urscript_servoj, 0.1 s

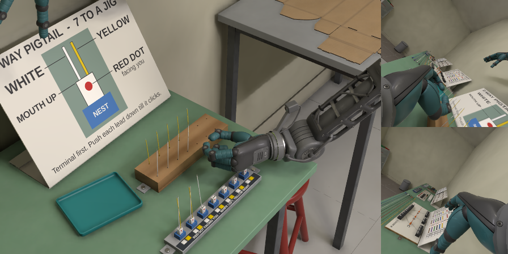R joints 8 7 -26 129 -8 -75 19, 517 -79 404, 40 7 -91, 90 16 41, 96, tips 15 -12 123, 21 106 124, 4 106 125, -13 107 122. L joints -36 18 -29 81 12 53 72, 228 88 105, 50 -86 -3, -86 -50 -12, 6, tips 18 -32 106, 18 -63 108, 6 -44 74, -10 -40 66. Torso joints 544. Base. Camera 830 818 941, -47 -61 -64, -79 62 -1
servoj([0.1481, 0.1293, -0.4535, 2.2589, -0.1422, -1.3133, 0.3275]) # right
rq_move(0) # right
set_thumb([0.015, -0.012, 0.123]) # right
set_index([0.021, 0.106, 0.124]) # right
set_middle([0.004, 0.106, 0.125]) # right
set_ring([-0.013, 0.107, 0.122]) # right
servoj([-0.6297, 0.3142, -0.4977, 1.4088, 0.2155, 0.9260, 1.2502]) # left
rq_move(238) # left
set_thumb([0.018, -0.032, 0.106]) # left
set_index([0.018, -0.063, 0.108]) # left
set_middle([0.006, -0.044, 0.074]) # left
set_ring([-0.010, -0.040, 0.066]) # left
set_torso([0.544])
set_base([0.000, 0.000, 0.0000])

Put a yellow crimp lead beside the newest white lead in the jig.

servoj([-0.6263, 0.2176, -0.5513, 1.3311, 0.1859, 0.9797, 1.1903]) # left
rq_move(236) # left
set_index([0.017, -0.063, 0.108]) # left
